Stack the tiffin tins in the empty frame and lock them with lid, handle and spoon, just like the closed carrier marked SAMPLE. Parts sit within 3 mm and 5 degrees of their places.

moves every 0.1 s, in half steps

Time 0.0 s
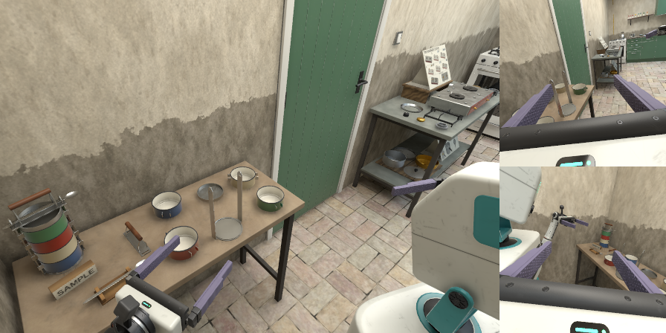C535 R600619378402507482482503598128e690685386 L478630354547507588588501453128e474692274

hold
R500496500 L500496500
R500486500e500486500 L500486500e500486500
R500474500e501474498 L500474500e500474500
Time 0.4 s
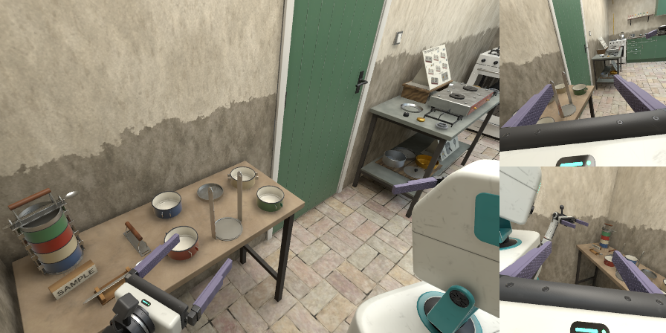C535 R600617378402507482482503598128e690684386 L478628354547507588588501453128e473691274

R500462500e500464500 L500462500e500462500
R500454500e501454503 L500454500e497454501
R500448500e501448505 L500446500e495450501
R500452500e501452503 L500452500e497454501
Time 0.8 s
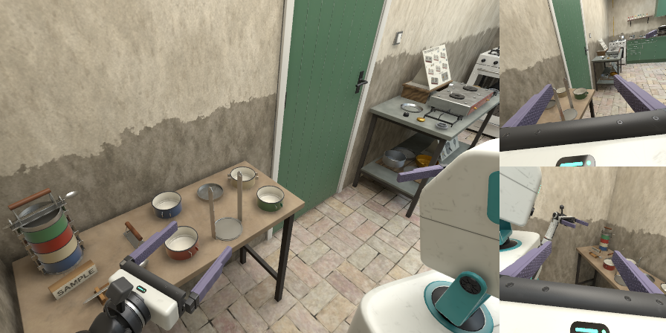C535 R600608378402507482482503598128e690674387 L478619354547507588588501453128e473681274

R500458500e500458500 L500458500e500458500
R500460500e498462499 L500462500e501460498
R500460500e500460500 L500460500e500460500
R500458500e500460500 L500460500e500460500
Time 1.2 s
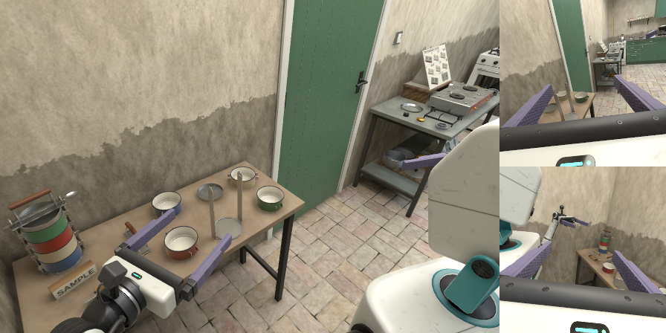C535 R600597378402507482482503598128e690665387 L478608354547507588588501453128e473672274

R500460500e500460500 L500460500e500460500
R500460500e500462500 L500460500e500462500
R500462500e500462500 L500462500e502462501
R500462500e499462497 L500462500e502462501
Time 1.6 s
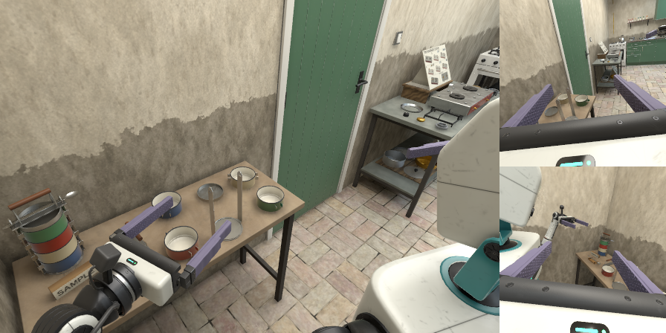C535 R600589378402507482482503598128e690656387 L478600354547507588588501453128e473663274

R500460500e499460497 L500460500e502460501
R500460500e499460497 L500460500e503460499
R500466500e499468495 L500466500e505464499
R500478500e499478495 L500478500e505476499
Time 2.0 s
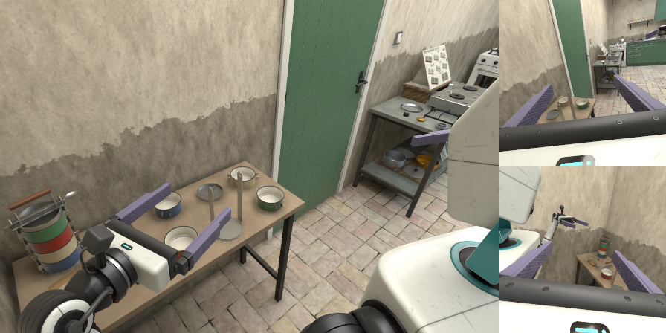C535 R600581378402507482482503598128e690648386 L478592354547507588588501453128e473655274

hold
hold
hold
hold
hold
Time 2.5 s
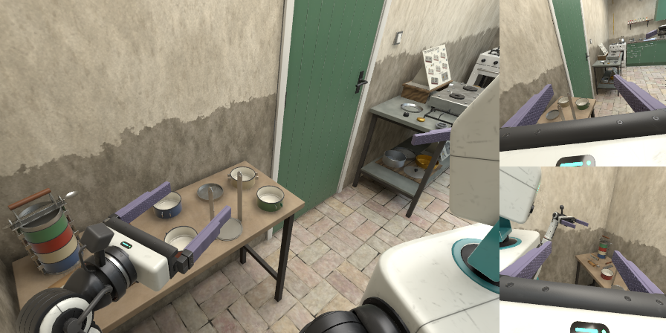C535 R600580378402507482482503598128e690647386 L478592354547507588588501453128e474654274

B501500501
B505500511
B514500528
R497500501 L497500501 B523501545
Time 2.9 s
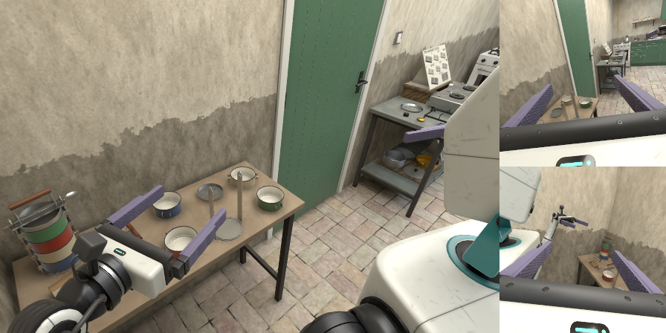C535 R595580381403507476477503597128e686647392 L474591351542507590591501458128e474654272

B528502555
L497500500 B529502557
L500500497 B526501551
B519500537
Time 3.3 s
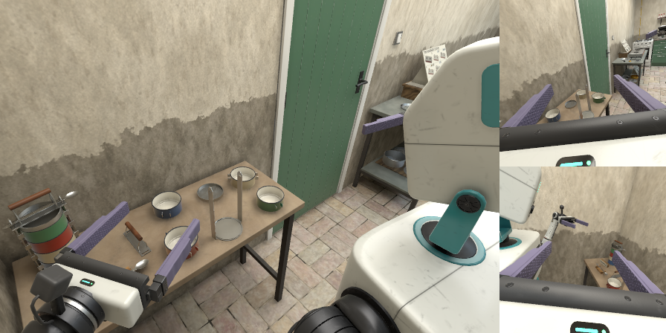C535 R577580391408507461461503592128e665647417 L463592342527507596596501473128e476654263

B509500517
L503498500 B507500503
B517500499
B532500500
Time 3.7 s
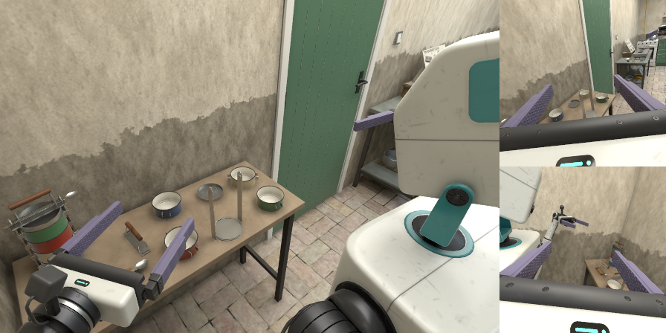C535 R574580395409507460460503592128e659647424 L460591344525507597597502475128e475654265

B546500500
B555500500
B558500501
B556500501
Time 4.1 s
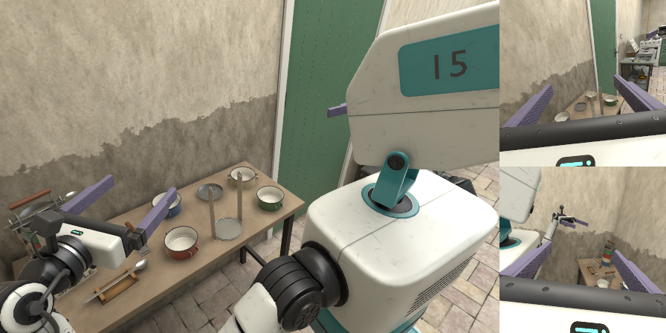C535 R563580414409507460460503591128e648647443 L449592363525507596597501475128e464654284

B550500501
B540500500
B526500500
B511500499
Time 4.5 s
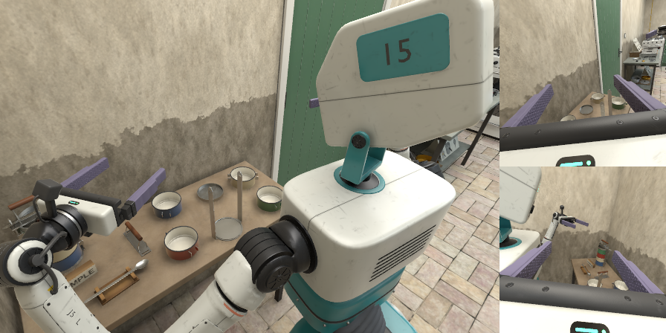C535 R553580431409507459459504591128e639647459 L440592379525507596597501474128e455654299

R504498496 B505500492
B507500482
B511500476
B509500482
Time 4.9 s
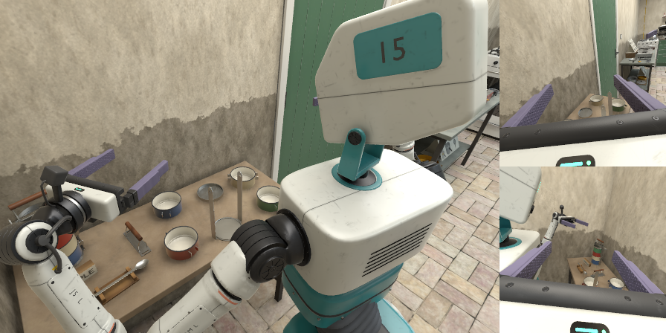C535 R556580434407507464464503593128e642647458 L440592389530507595595501469128e451654307

hold
hold
hold
hold
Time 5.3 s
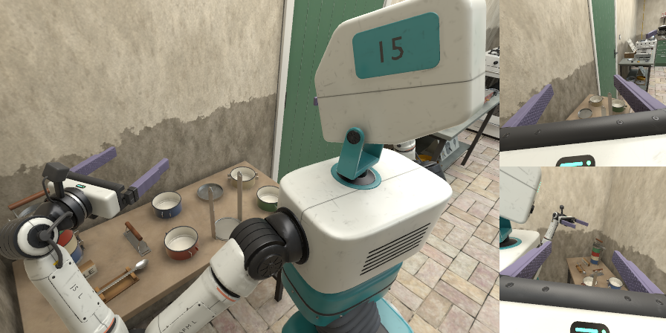C535 R556580434407507465465503594128e643647458 L440591389531507595595501469128e450654310

hold
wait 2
L502500501
L503502505498502499500
L505502510498502496500e495500509
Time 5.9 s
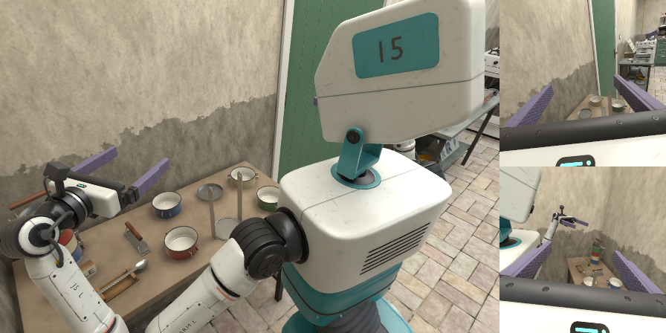C535 R556580434407507465465503594128e643647458 L440592390531507595595501469128e450654310

L507504514497504495500e493502518
L510506519495506493500e492502522
L513506525494506492500e490502523
L518506528494508492500e488502526
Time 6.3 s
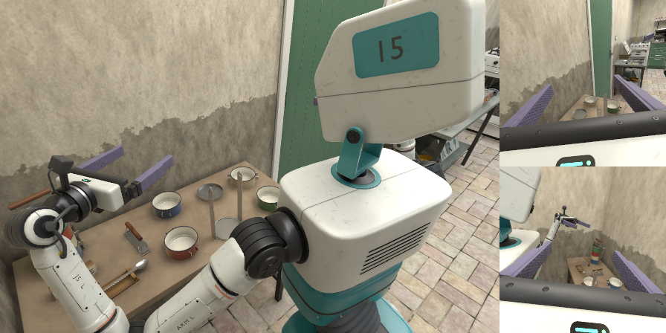C535 R556580434407507465465503594128e643647458 L443593394535509593594495465128e448654314

L522504532492508491500e487500531
L527504536491510489500e486498535
L531506537488510490500e484496539
L536506541487510491500e482494542
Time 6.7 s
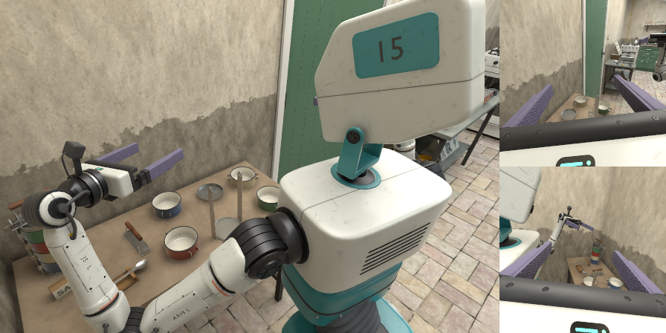C535 R556580434407507465465503594128e643647458 L448594401543512590590485459128e445653321

L539504544487512491500e481490547
L543504545484512491500e481486550
L546502545482510493500e481482552
L551502544480510496500e480478554
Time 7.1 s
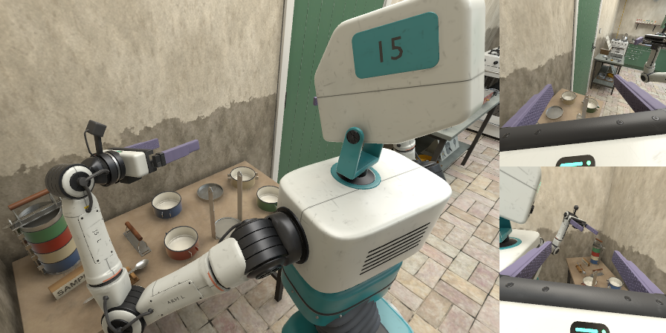C535 R556580434407507465465503594128e643647458 L458595411551520583585474454128e440650332

L553502543479508497500e480472551
L554504541477506499500e481468550
L555504540477506502500e482464551
L555506537478504504500e485460551
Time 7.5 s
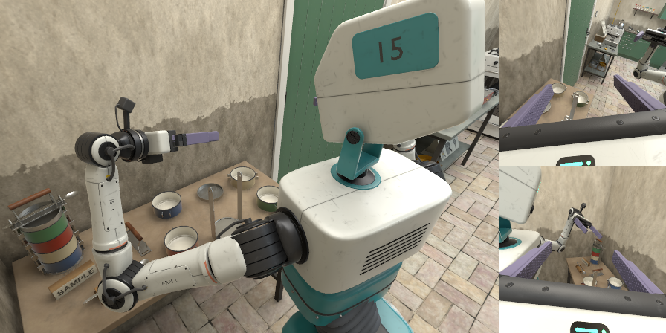C535 R556580434407507465465503594128e643647458 L470595421556534576582466455128e436643343

L553508533476500506500e486454546
L550508530475496508500e486450544
L546508526475492510500
L540512524477490512500
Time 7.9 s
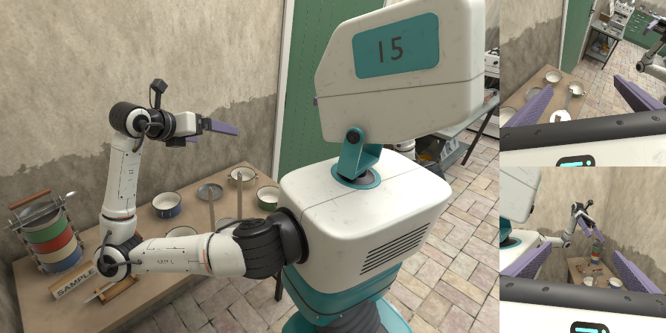C535 R556580434407507465465503594128e643647458 L481597428551552568586463464128e433631353

L534512522480488514500e492442528
L526514519481484516500e495440524
L518514516481480516500e496438517
L511512515484478515500e498438514
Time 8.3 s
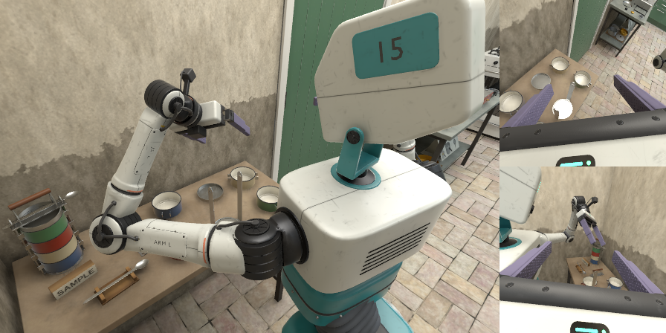C535 R556580434407507465465503594128e643647458 L487601432537567564593469480128e432617359

Re501502498 L502510513486478517500e501438508
L496510510488476516500e502440504
L491508508491474516500e504440501
L485506505493472515500e505442497
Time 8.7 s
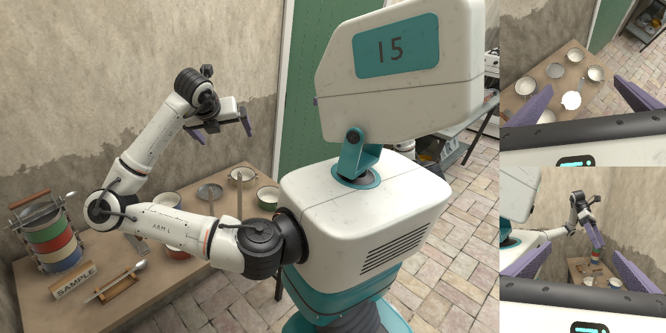C535 R556580434407507465465503594128e643647458 L486603434515577562598480501128e432604361

L479504503494472513500e507448495
L476502500497474513500e508454494
L476500500498474514500e508454491
L474498499500476513500e509456489
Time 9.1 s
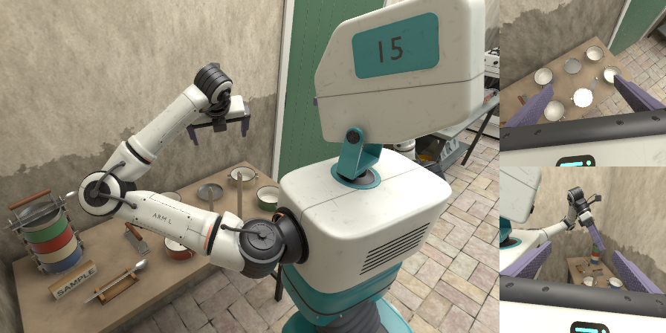C535 R556580434407507465465503594128e643647458 L482603435497579561598489519128e434593359

L474496499499478510500e508462488
L476494498501480508500e508466488
L477494496501482508500e506472490
L480496496502484507500e505480491
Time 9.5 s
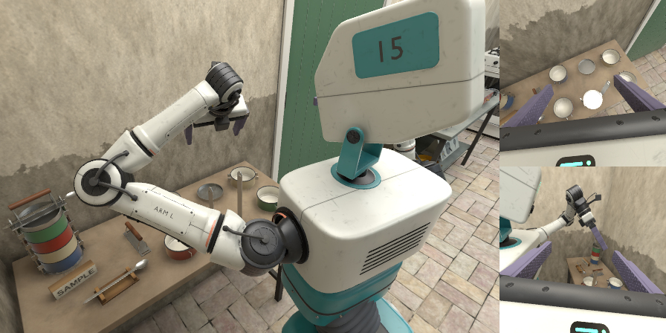C535 R556580434407507465465503594128e643647458 L476602434479578558593497537128e435585357

L484496497503486505500e505482491
L486496498502490504500e504486493
L490496499500494503500e504490495
L496498499
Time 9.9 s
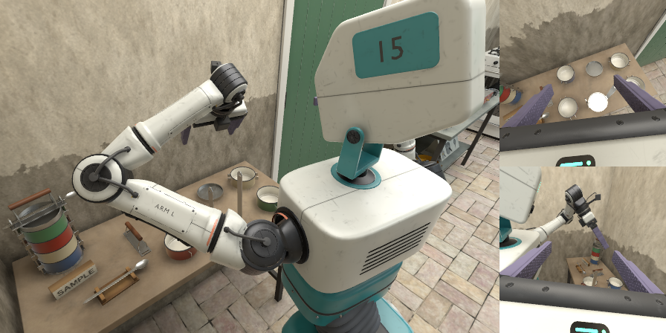C535 R556580434407507465465503594128e643647458 L472602434472577558590500544128e436582356

hold
hold
L499502502502500501496
L491518511500498500500
L483538520498496499485
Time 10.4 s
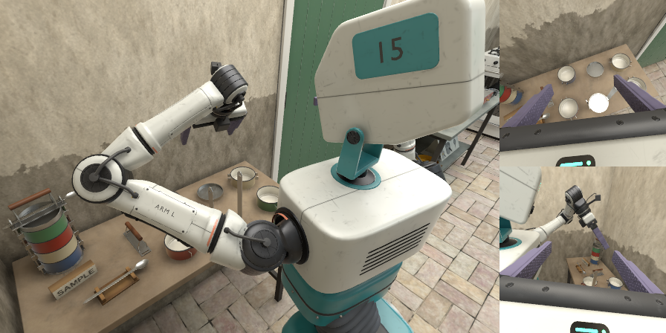C535 R556580434407507465465503594128e643647458 L472602434471576558590500545128e436583356

L472560529498496499500
L466574537497496500486
L462582541497494500500
L461584543497494497489
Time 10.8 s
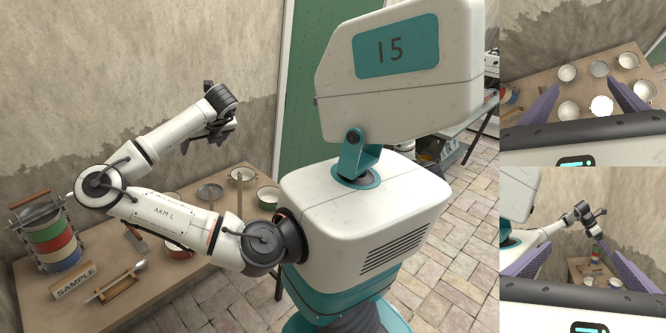C535 R556580434407507465465503594128e643647458 L465618442469578555588501548101e434591357

L461584543497494497500
L461584543498494499489e493532505
L462584544498494499500
L461584543498494499489
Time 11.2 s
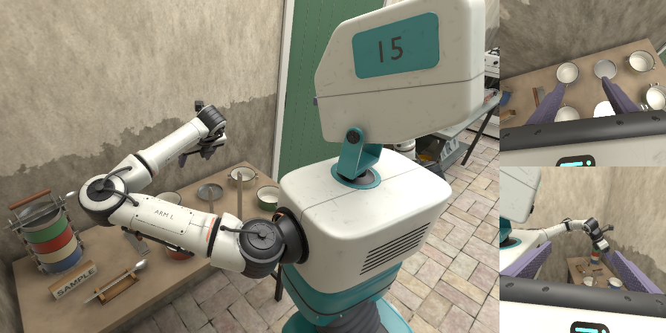C535 R556580434407507465465503594128e643647458 L456637451468580551585500552079e432599359

L459586544498494499500
L459584544498494499488
L462584544498494499500
L462584544498492499489
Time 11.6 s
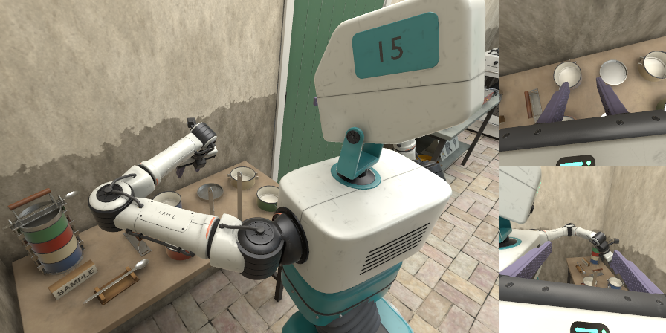C535 R556580434407507465465503594128e643647458 L447655461467581548583500556056e433607363

L461584545498494499500e508530528
L459584544498494499489e511526528
L461584543500494497500
L463582542500494497494
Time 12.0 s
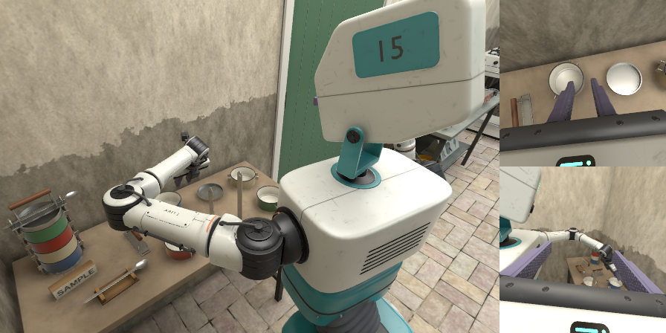C535 R556580434407507465465503594128e643647458 L439674470466583545580500560035e435613370

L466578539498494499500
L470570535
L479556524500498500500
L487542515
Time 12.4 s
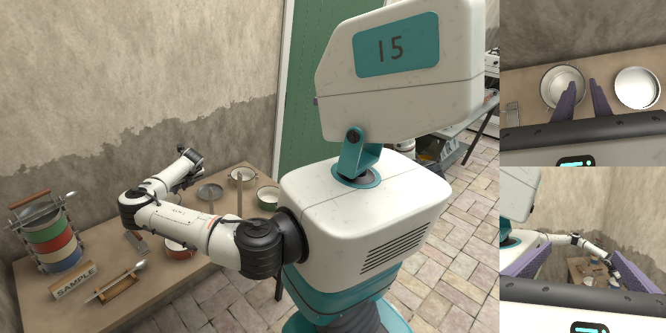C535 R556580434407507465465503594128e643647458 L432690477466584542578501563029e438620377

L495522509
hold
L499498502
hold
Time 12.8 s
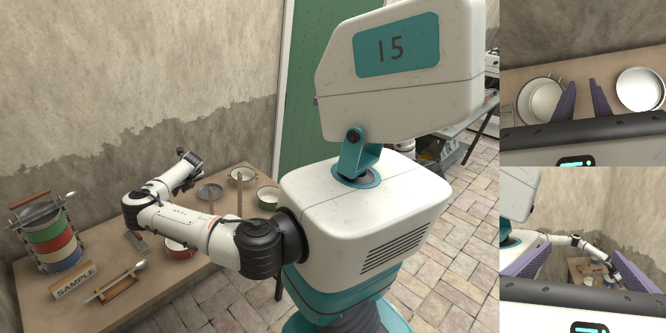C535 R556580434407507465465503594128e643647458 L432693478465584542578500563029e439622378

hold
L496486489503500500500
L491476474504502501500
L484480457506504505500
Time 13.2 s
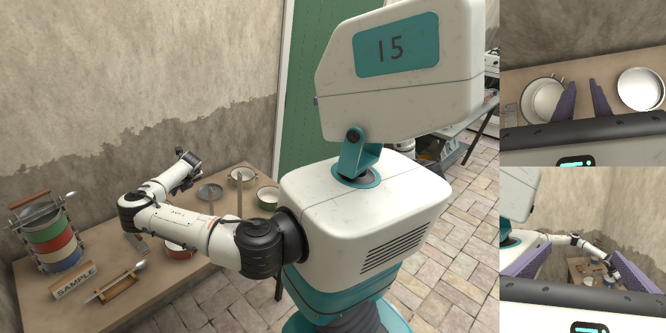C535 R556580434407507465465503594128e643647458 L431690476465583544578500562029e437621374

L481494449508506507500
L485522463
L486544485503502503500e496512483
L489550504e503514503
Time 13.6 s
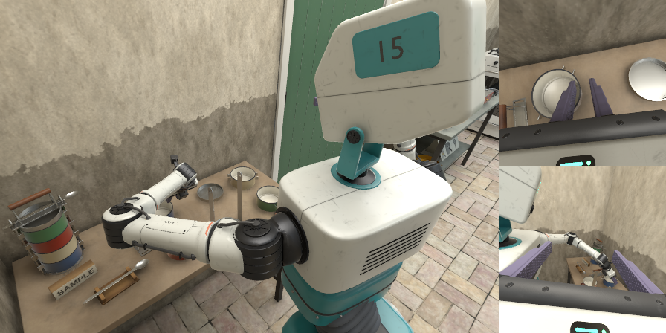C535 R556580434407507465465503594128e643647458 L427693468464580548580500560029e434622365

L490544512e506516511
L491534513
L493526508
L497514503
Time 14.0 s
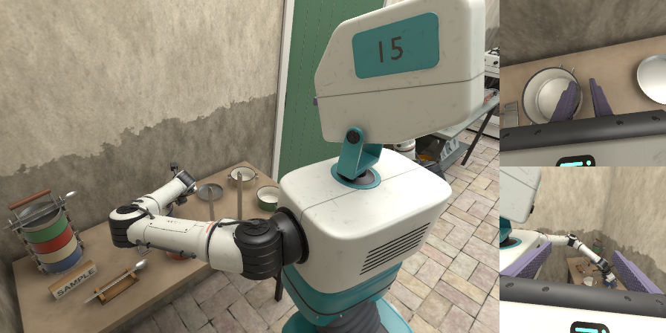C535 R556580434407507465465503594128e643647458 L425701470464580548580500560029e435625367

hold
L500500500
L500500500500500500471
hold
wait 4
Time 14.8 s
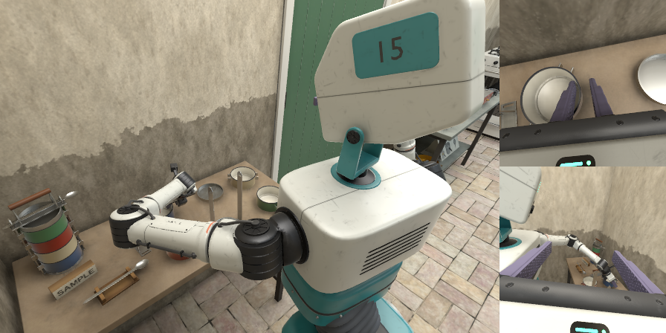C535 R556580434407507465465503594128e643647458 L425702470464579549580500560029e435625367

hold
hold
hold
hold
L500478500
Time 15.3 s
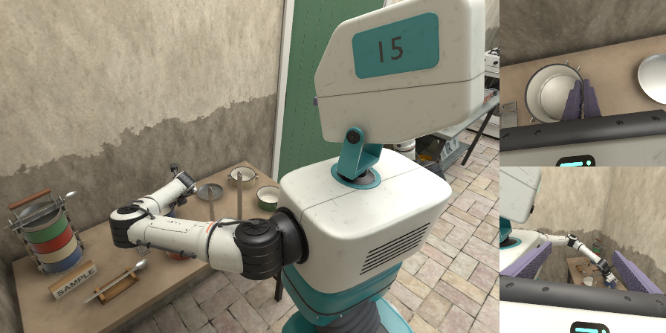C535 R556580434407507465465503594128e643647458 L425702470464580549580500560006e435625367

L502452501500502500500
L510426501500506500500
L521414500500508500500
L542414497500514500500e490458484
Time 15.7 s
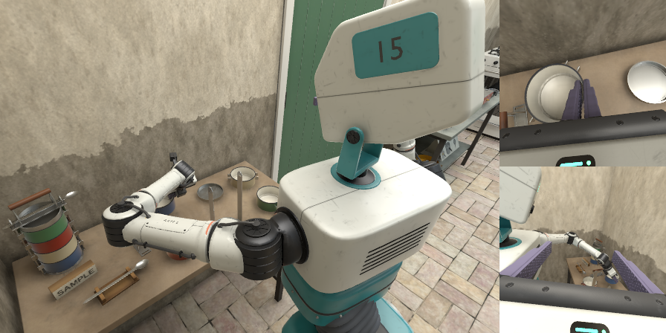C535 R556580434407507465465503594128e643647458 L427688470466579550582500557005e433620365

L565420495500520500500
L575426493500524500500
L579430494500524500500
L580430496500524500500
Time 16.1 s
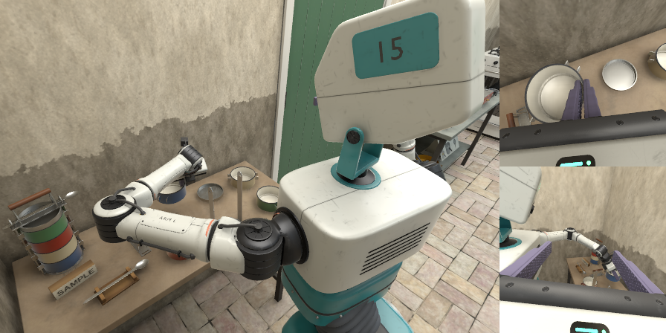C535 R556580434407507465465503594128e643647458 L443671469474579555590500543006e432613362

L580430496499524502500
L580430493497526500500
L580432493498526499500
L580432493500524500500e505464510
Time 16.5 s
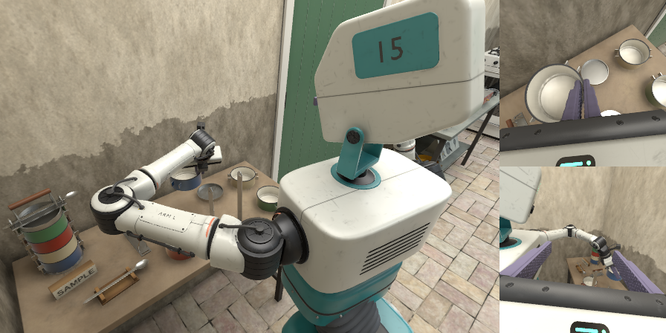C535 R556580434407507465465503594128e643647458 L460656467485580558597500525006e433607363

L582432491500524500500
L582434484500526500500
L583440477500526500500
L584450461500528500500
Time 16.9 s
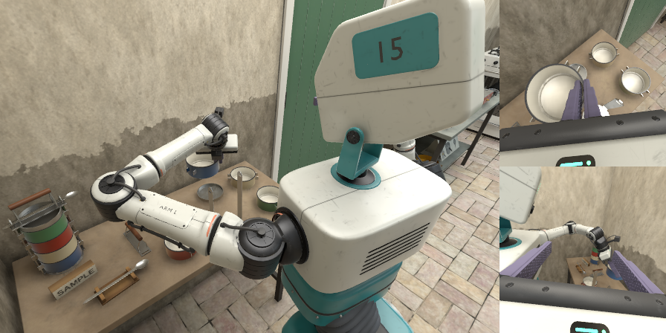C535 R556580434407507465465503594128e643647458 L478642464496579561600500507006e434600366

L580462447500530500500
L567480434500526500500
L556496429498522499500
L541504440498518499500
